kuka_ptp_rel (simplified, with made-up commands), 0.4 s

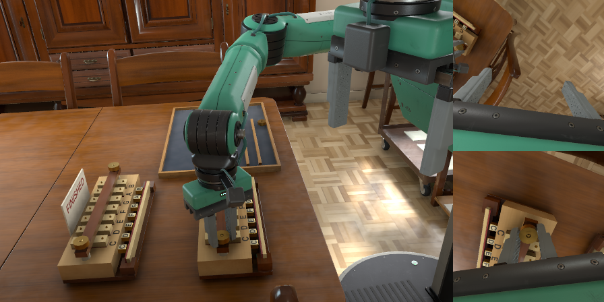R joints 93 -10 -102 58 -81 81 -44, 626 168 92, -1 0 -100, 94 35 -1, 27. L joints 125 66 -93 104 112 -114 62, 484 400 388, 0 -1 -100, -33 94 0, 110. Torso joints 541. Base. Camera 685 733 576, -12 -87 -48, -98 17 -6

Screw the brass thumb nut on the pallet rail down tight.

R: PTP_REL {A1 0.84, A2 -0.20, A3 -1.47, A4 0.04, A5 1.42, A6 -0.97, A7 45.79}
R: GRIP(0.0)
